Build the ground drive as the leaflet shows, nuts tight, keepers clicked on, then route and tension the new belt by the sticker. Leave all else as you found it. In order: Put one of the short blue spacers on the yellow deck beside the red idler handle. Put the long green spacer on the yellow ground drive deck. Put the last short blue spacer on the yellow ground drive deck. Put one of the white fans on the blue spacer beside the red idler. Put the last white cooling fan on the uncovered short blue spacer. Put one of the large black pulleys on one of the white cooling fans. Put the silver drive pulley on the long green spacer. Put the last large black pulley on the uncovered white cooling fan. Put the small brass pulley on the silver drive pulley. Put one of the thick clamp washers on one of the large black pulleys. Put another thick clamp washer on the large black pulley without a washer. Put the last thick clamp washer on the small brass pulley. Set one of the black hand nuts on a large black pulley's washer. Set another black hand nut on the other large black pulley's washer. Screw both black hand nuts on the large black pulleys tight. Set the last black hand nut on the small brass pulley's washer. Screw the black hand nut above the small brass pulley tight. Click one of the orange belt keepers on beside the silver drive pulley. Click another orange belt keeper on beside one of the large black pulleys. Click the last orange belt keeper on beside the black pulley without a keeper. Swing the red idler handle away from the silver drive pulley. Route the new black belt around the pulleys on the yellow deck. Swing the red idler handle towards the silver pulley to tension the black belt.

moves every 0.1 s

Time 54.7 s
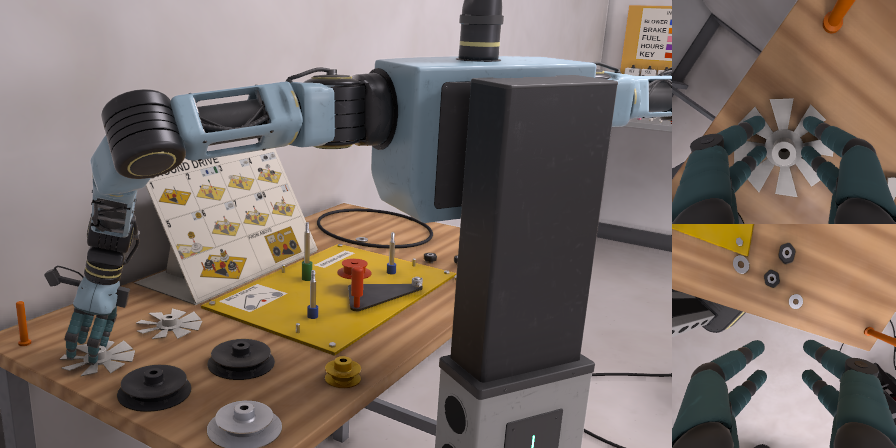C518 R611613637500600500531500595039t519472631i519528631m481528631r481472631e666543586 L392648530474597500501500600038t519527631i519473631m481473631r481528631e434546478

hold
Lt500495500i500505500r500495500
Lt500495500i500505500m500505500r500495500
Lt500495500i500505500m500504500r500495500
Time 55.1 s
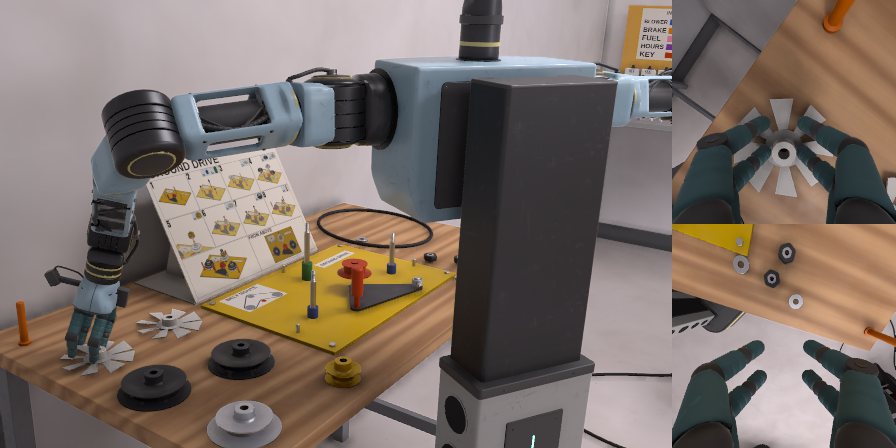C518 R611613638500600500531500595039t519472631i519528631m481528631r481472631e666543586 L392648530474597500501500600025t519520631i519479631m481478631r481521631e434546478

Lt500499500i500501500m500501500r500499500
Lt500492497i500514495m500514495r500486495
Lt500483492i500527487m500528487r500472487
Lt500478489i500533481m500535481r500465481
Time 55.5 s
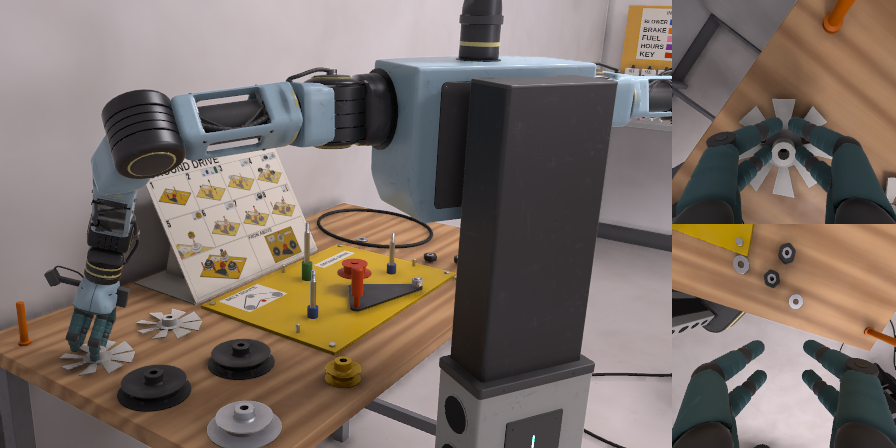C518 R611613638500600500531500595039t519472631i519528631m481528631r481472631e666543586 L392648530474597500501500600005t519512628i519491627m481481630r481519630e434546478

Lt500487493i500521488m500531484r500469484
Lt500510505i500485507m500501501r500500501
Lt500511505i500484507
Lt500510504r500499501
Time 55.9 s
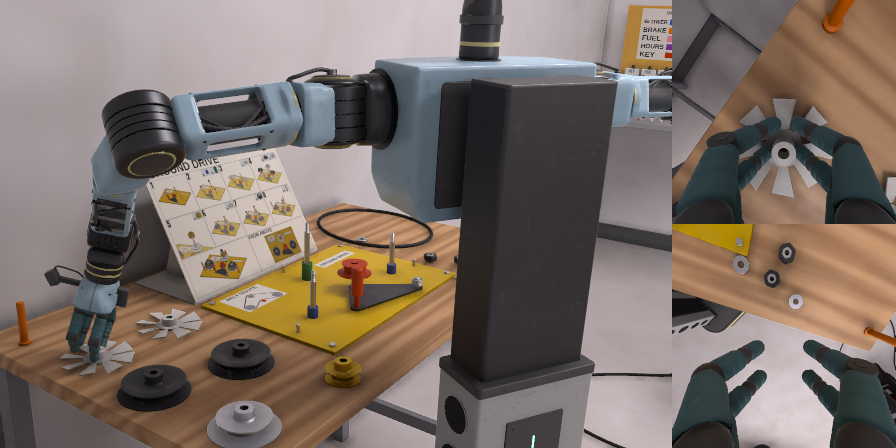C518 R611613637500600500531500595039t519472631i519528631m481528631r481472631e666543586 L392648530474597500501500600013t519516630i519487630m481480631r481520631e434546478

hold
Lm500503500r500497500
Lm500504500r500496500
Li500500501
L502496500i500501500m500505499r500496499
L503490501r500495499
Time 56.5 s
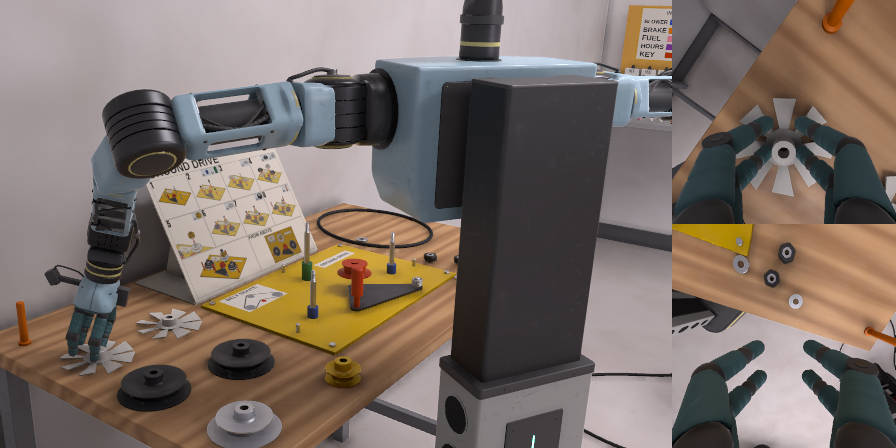C518 R611613638500600500531500595039t519472631i519528631m481528631r481472631e666543586 L392648530474597500501500600020t519519631i519482632m481480632r481520632e434546478

L511481507500503501500i500500499r500495498
L524475515500506501500m500506498
L537471523500510500500r500494498
L545469528500512500500
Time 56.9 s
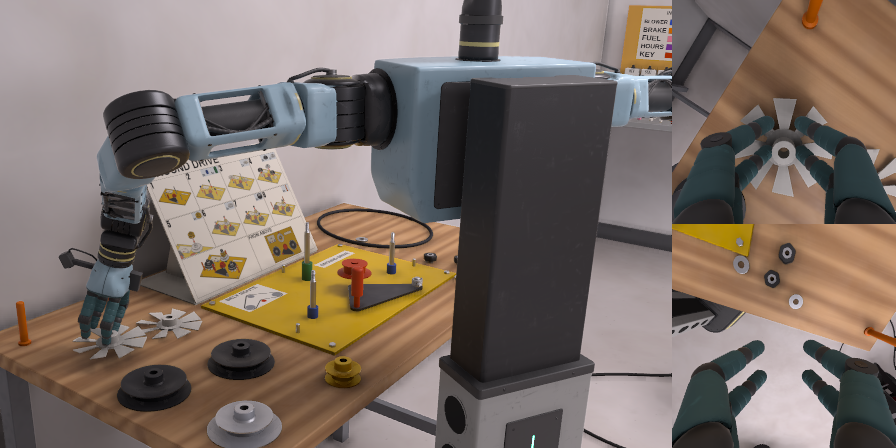C518 R611613637500600500531500595039t519472631i519528631m481528631r481472631e666543586 L398641534474596502506500600020t519519631i519482631m481480632r481520632e436545474

L548468531500513500500m500506498r500494498
L548468532500513500500t500499500m500507497
L548468532500513500500r500493497
L549468532500513499500
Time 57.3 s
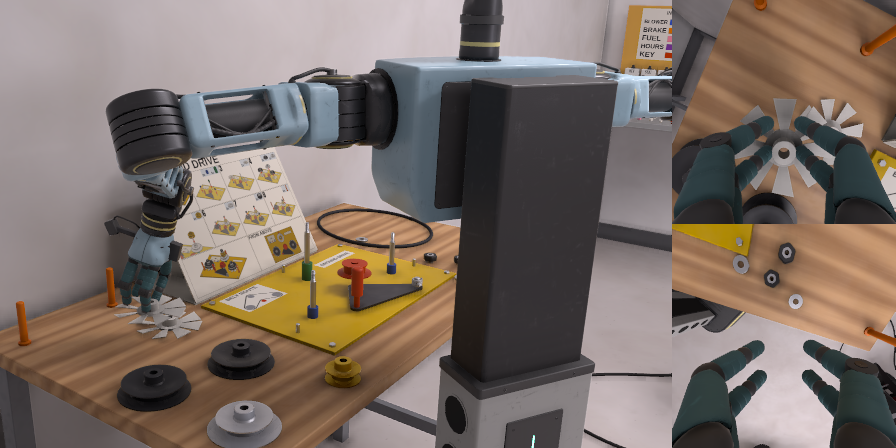C518 R611613638500600500531500595039t519472631i519528631m481528631r481472631e666543586 L415630545474596505522500598020t519518631i519482631m481481631r481520632e437544473

L550469532500513499500
L550471533500514499500m500508498r500492498
L551474534500514499500r500492498
L551478535500514499500
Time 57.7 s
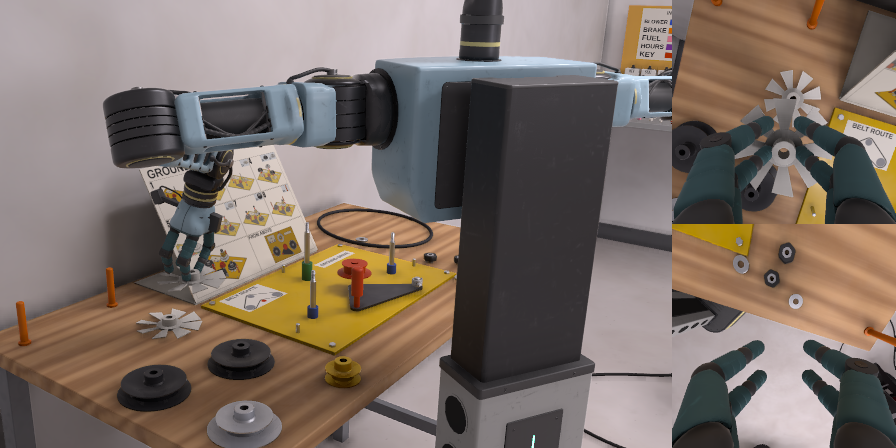C518 R611613637500600500531500595039t519472631i519528631m481528631r481472631e666543586 L432620556475596509537500593019t519518631i519482631m481480631r481520631e434544479

L552483537500513500500
L552488538500513500500m500509497r500491497
L552493539500513499500
L552496540501513499500e489498566
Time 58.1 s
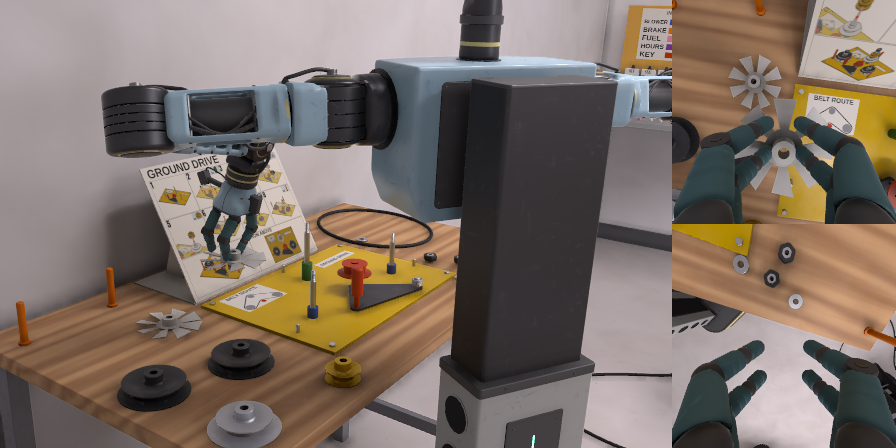C518 R611613638500600500531500595039t519472631i519528631m481528631r481472631e666543586 L448615567476596512549501587019t519518631i519482631m481481631r481519631e428544496

L552498541501514499500m500510497
L551499541501514500500r500490497
L551499541500513500500
L551500541500513500500
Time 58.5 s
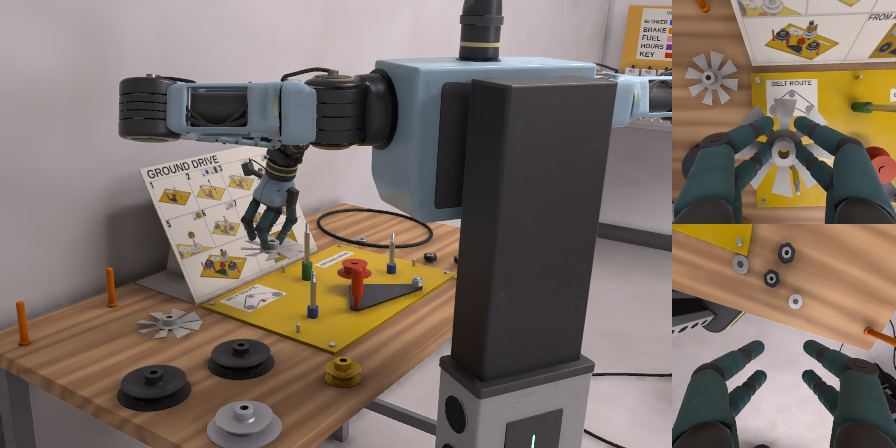C518 R611613638500600500531500595039t519472631i519528631m481528631r481472631e666543586 L466615582479596516563501578019t519518631i519482631m481481631r481519631e428544521

L551500541501513499500m500511497
L552500541501513499500r500489498e523501561
Re500501501 L552499541501513499500e528500558
L551499540501513499500r500489497e533501555
